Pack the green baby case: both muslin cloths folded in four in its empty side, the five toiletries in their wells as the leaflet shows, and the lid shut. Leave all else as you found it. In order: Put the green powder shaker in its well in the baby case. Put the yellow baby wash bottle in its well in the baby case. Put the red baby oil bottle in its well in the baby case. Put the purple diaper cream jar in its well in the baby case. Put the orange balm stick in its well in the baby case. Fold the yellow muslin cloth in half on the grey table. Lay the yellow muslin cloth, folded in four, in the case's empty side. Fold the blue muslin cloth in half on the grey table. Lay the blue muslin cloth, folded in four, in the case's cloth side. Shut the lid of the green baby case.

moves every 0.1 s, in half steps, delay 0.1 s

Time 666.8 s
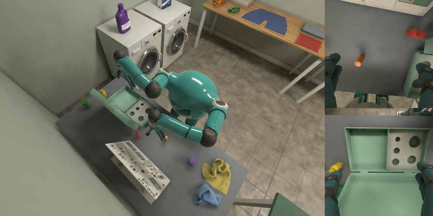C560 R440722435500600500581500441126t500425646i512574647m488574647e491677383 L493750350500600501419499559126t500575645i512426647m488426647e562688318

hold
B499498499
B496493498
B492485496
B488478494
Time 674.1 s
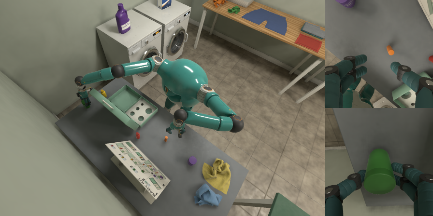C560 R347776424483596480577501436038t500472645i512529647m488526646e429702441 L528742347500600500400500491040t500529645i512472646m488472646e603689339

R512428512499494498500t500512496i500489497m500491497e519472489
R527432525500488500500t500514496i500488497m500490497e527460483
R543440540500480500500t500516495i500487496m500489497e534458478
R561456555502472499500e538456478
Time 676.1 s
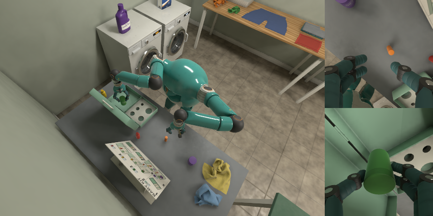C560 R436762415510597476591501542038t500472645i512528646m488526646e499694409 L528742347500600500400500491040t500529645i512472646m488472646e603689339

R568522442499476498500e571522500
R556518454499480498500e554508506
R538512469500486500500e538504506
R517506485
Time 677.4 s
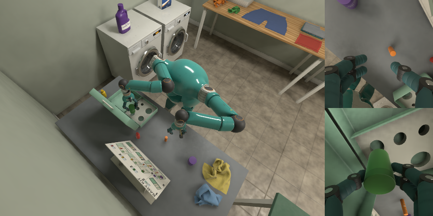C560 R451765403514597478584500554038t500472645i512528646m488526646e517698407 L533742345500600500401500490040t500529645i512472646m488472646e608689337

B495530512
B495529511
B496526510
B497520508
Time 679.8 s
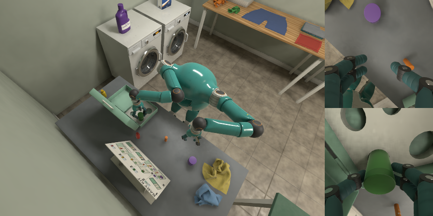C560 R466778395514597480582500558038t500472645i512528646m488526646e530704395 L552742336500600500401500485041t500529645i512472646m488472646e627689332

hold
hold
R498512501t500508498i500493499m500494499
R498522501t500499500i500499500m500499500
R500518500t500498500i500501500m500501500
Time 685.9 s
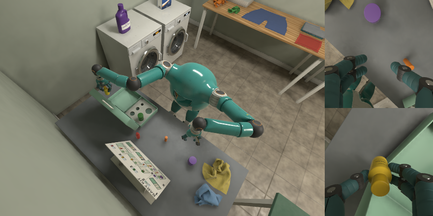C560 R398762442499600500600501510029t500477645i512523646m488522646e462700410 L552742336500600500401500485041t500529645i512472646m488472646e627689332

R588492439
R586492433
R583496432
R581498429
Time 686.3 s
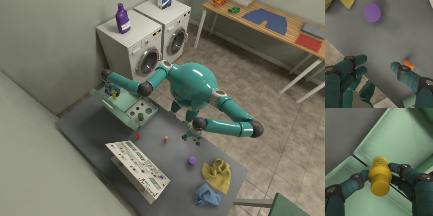C560 R416761428499600500600501509029t500477645i512523646m488522646e483700399 L552742336500600500401500485041t500529645i512472646m488472646e627689332

R579502428
R578504426499500498500e593508476
R579508428e592508483
R575510429e589514487
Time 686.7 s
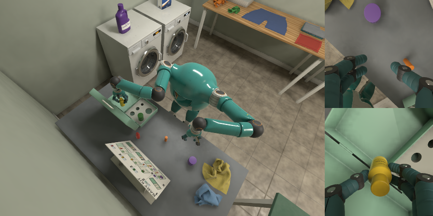C560 R431762414499600500600501509029t500477645i512523646m488522646e503702393 L552742336500600500401500485041t500529645i512472646m488472646e627689332

R571514434e583520492
R562514440e570520498
R549514455e557518500
R536510468
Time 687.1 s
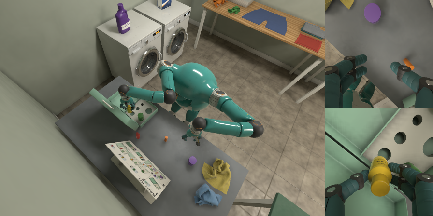C560 R445765402499600500600501509029t500477645i512523646m488522646e519706392 L552742336500600500401500485041t500529645i512472646m488472646e627689332

R518506483
R506500493499500498500
hold
hold
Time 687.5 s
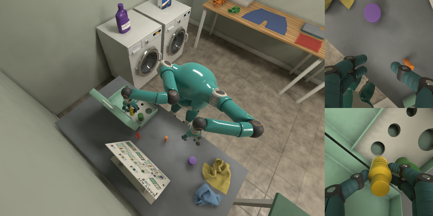C560 R448766399500600500600500509029t500477645i512523646m488522646e522707393 L552742336500600500401500485041t500529645i512472646m488472646e627689332

R497506512
R496514524
R493524528
R495530527
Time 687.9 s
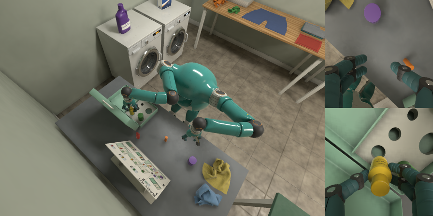C560 R447769403500600500600500509029t500477645i512523646m488522646e520708392 L552742336500600500401500485041t500529645i512472646m488472646e627689332

R497534521
R498534514
R498530505
R499526503
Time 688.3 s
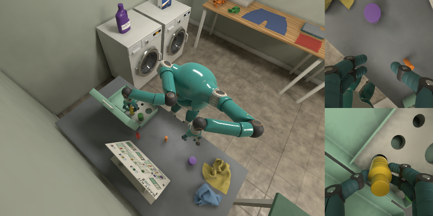C560 R446776406500600500600500509029t500477645i512523646m488522646e519712391 L552742336500600500401500485041t500529645i512472646m488472646e627689332

R500520500
R500514500
hold
hold
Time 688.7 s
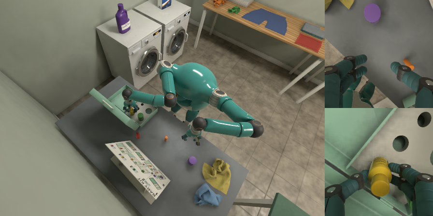C560 R446779406500600500600500509029t500477645i512523646m488522646e519714391 L552742336500600500401500485041t500529645i512472646m488472646e627689332

hold
R500512500t500508498i500493499m500494499
R500522500t500499500i500499500m500499500e497506499
R501518502t500499500i500502500m500502500e502502499
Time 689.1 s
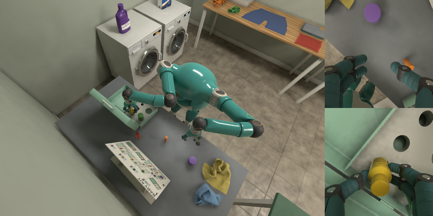C560 R446782406500600500600500509030t500476645i512524647m488523646e518715391 L552742336500600500401500485041t500529645i512472646m488472646e627689332

R500502500t500497500i500503500m500503500
R500486500t500497500i500504500m500504500
R500470500t500497500i500504500m500504500
R500452500t500497500i500502500
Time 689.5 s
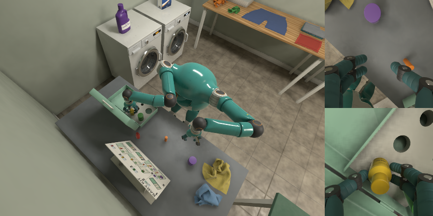C560 R446778406500600500600500509038t500472645i512528647m488527646e519713391 L552742336500600500401500485041t500529645i512472646m488472646e627689332

R500440500i500501500m500502500 L496500502
R500432500t500498500 L474506506503494501500
R498426501m500501500 L446514512504486500500
R493426508503498501500e495458509 L418522519507480501500
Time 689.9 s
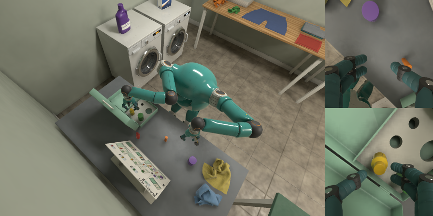C560 R446763406500600500600500510041t500470645i512528647m488528647e519706392 L545744337500600503402500479041t500529645i512472646m488472646e622688330

R483430519505494502500i500501500e491456509 L398526523508478503500
R467440538510490507500 L386530525508474503500
R449452557514486511500 L380532527508472503500e391502498
R430466577519482513500 L376532527509472505500e392504506
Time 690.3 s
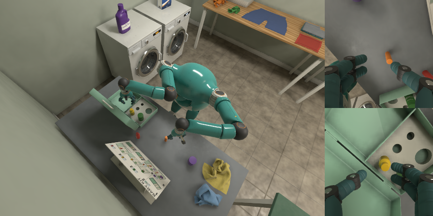C560 R439751414495600506599504516042t500470645i512529647m488529647e514698394 L523750342498600508407501462041t500529645i512472646m488472646e599689328

R418480589524478513500 L378532526510472507500
R409488593525478515500 L379534528510470507500
R402488592524478518500t500504500i500495500m500496500e426500508 L379530528508470507500
R393492592523478516500t500505500m500495500e418498514 L379530528506472508500
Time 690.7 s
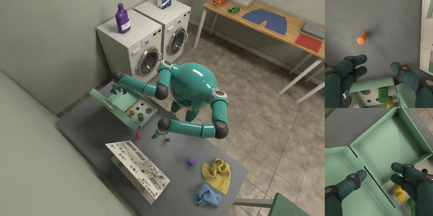C560 R416747436480595523593511536039t500471645i512528647m488527646e499697395 L493758349491599514419501441041t500529645i512472646m488472646e576693332

R385496589523480516500i500495500e406502522 L380530527506472508500
R379500586523480516500t500502500i500499500m500499500 L384530526506474508500
R376502585522480514500t500504499i500496499m500497499 L392530524506474508500
R376502585520480515500t500502500i500497500m500498500 L410524520505478506500
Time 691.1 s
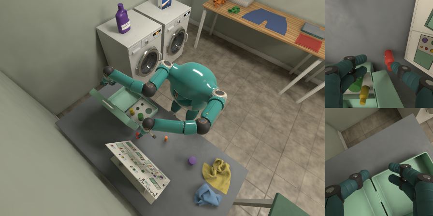C560 R393747453469589532586512549032t500475645i512524647m488524646e478699401 L471764354484597516431501428041t500529645i512472646m488472646e555700341

R377502586518480516500t500505499i500496499m500496499 L432516514503484505500
R382502582518480516500t500510497i500492498m500492498 L464510508502492504500
R390502576518482516500t500501500i500499500m500499500
R411500560515486513500t500497501i500502501m500501501 L499498498
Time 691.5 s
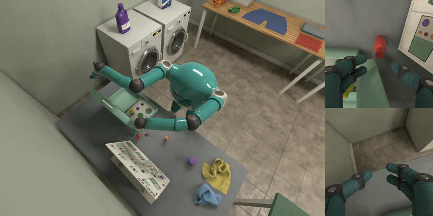C560 R365747473454579539576513564020t500482644i512519646m488519645e459703412 L462766356481597517436501423041t500529645i512472646m488472646e548704346

R433500545511488510500
R460502523507492506500m500502501
Ri500501500
hold
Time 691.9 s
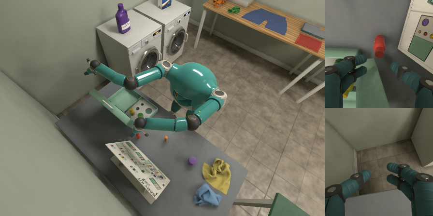C560 R357747477450576540573512568028t500477645i512522647m488521647e452705418 L462766356480597517436500423041t500529645i512472646m488472646e548704346

hold
hold
R500500500 L498510501
L496520502
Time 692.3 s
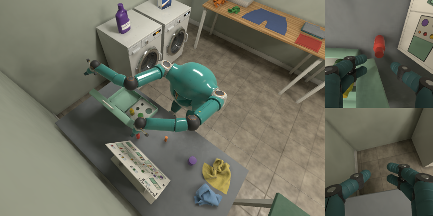C560 R358747477449576540573512568028t500477645i512522647m488521647e452705418 L462767356480597517436500423041t500529645i512472646m488472646e548704346

L495532504
L495540504
L496548502
L498548501
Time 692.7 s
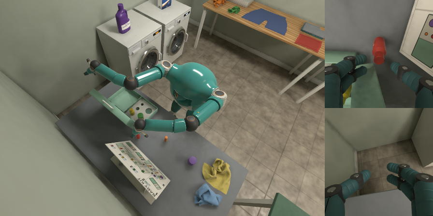C560 R358747477449576540573512568028t500477645i512522647m488521647e452705418 L461775357480597517436500423041t500529645i512472646m488472646e547708346

L500546500
L500538500t500496500i500504500m500504500
L500530500t500495500i500505500m500505500
L500520500
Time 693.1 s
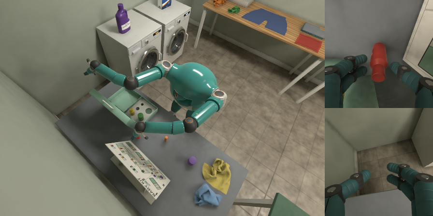C560 R358747477449576540573512568028t500477645i512522647m488521647e452705418 L461784357480597517436500423034t500526645i512475646m488475646e546713346

Lt500495500i500505500m500505500
Lt500495500i500505500m500505500
L500500500t500495500i500505500m500505500
Lt500495500i500505500m500505500
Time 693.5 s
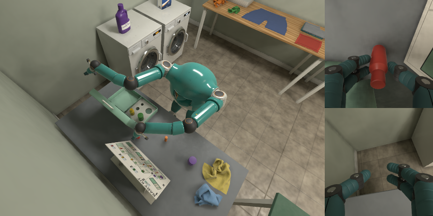C560 R358747477449576540573512568028t500477645i512522647m488521647e452705418 L461784357480597517436500423025t500521646i512479647m488480646e546714346

Lt500501500i500499500m500505500
Lt500501500m500505500
Lm500505500
Lt500498500i500502500m500501500
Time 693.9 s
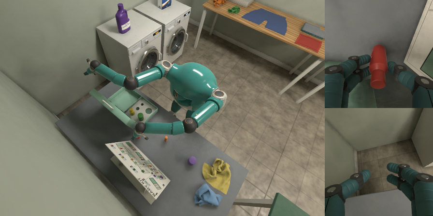C560 R358747477449576540573512568028t500477645i512522647m488521647e452705418 L461784357480597517436500423024t500523646i512478647m488484647e546714346

R496496502501500502500 L500498500t500493498i500505499m500502499
R485482516510502507500e498506501 L501482497t500490497i500507498m500504498
R472466531522502514500e491518504 L500462496i500507498m500505498e504476500
R458446546534502520500 L501442493t500491497i500508498m500507498
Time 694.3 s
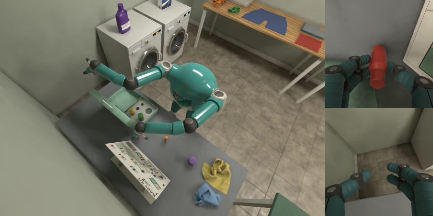C560 R353742482445568549572510568028t500477645i512522647m488521647e451707418 L461779356480597517436500423021t500520645i512479647m488484646e546712346

R449428555541504525500 L503426492500498500500t500489496i500510497m500508497
R444426555548502526500 L515438504500494500500
R442414545550498527500 L525438519500492500500t500488496i500511497m500508497
R445408534552496526500 L537448542500488500500t500487495i500512496m500509497
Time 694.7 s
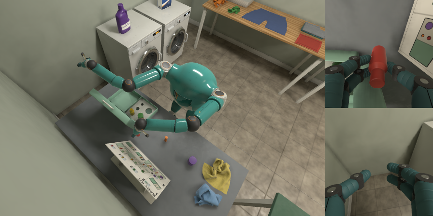C560 R342726492436540566572502569028t500477645i512522647m488521647e446718423 L464766357480597516439500421020t500520645i512479647m488485646e550702345

R447404525552494526500 L542456566500484500500t500485494i500513495m500510496
R452402511554492525500 L534466586500480500500
R457404498555490523500 L519472597500478500500t500484494i500514496m500511496
R462406485554488521500 L502478603500478500500
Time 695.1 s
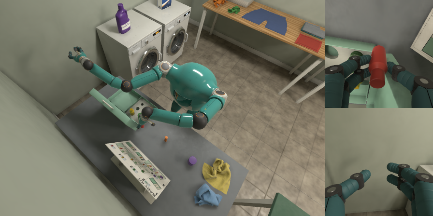C560 R330702495428495569569484571028t500477645i512522647m488521647e440730432 L471758377477597512453499412020t500519645i512480646m488485646e555690346

R468406475555488518500 L488484605502480499500
R477410465557490518500 L476492604502480499500
R484416457556490516500 L466502602502480499500
R491420447554490517500 L457514597500480500500e444494584
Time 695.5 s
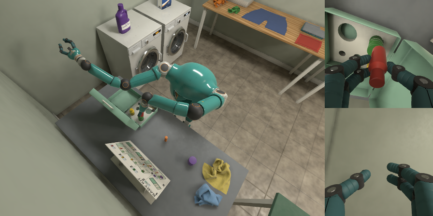C560 R326684488426464557567467566028t500477645i512522647m488521647e436738443 L466756397476597509465500406019t500519645i512480647m488485646e546685359

R497422437555490518500 L454524590500480500500
R502430424557488518500 L453532579500480500500
R509436416556488516500 L456536567501482502500
R510446405555486514500 L463534548501486502500
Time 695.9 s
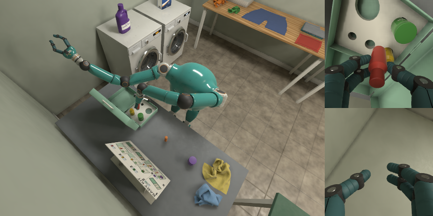C560 R326668472429437530567450555028t500477645i512522647m488521647e433743455 L456763415475597506478500402019t500519645i512480647m488485646e535689376

R511454397553484515500 L471526531500490500500
R512466393552482513500 L484516514500494500500
R512476399549482510500 L495506504
R510484413540486505500
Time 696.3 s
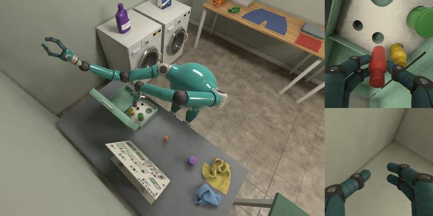C560 R329660449433426495567438541028t500477645i512522647m488521647e430741468 L452767419475597505484500401019t500519645i512480647m488485646e531693382

R507490435532490503500
R504494465519494502500
R502498490
hold
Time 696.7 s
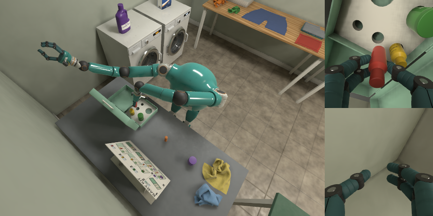C560 R330659439435426481566433534028t500477645i512522647m488521647e430737473 L452767419475597505483500401019t500519645i512480647m488485646e531693382

hold
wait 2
L504510503
L508524503
L510534502t500485494i500515494m500510496
